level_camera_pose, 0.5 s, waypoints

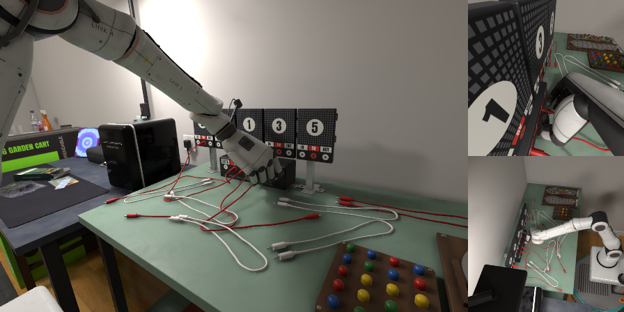R 83 278 698, 20 86 47, 75 18 -64, 8, tips 24 46 155, 25 88 157, 9 62 105, -14 59 92, -31 56 83. Base. Camera 1097, -2 28 96, 100 6 0
R521570425520586547575518436008t500500500i500500500m500500500r500500500l500500500 B500500500

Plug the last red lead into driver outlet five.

R517566420520586547575518436007r500498501
